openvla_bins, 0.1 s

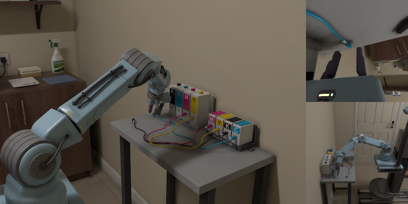R -8 36 1415, -17 70 69, -92 13 -37, 41. Camera 525, 0 -95 -32

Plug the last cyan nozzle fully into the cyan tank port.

127 130 128 128 122 126 160
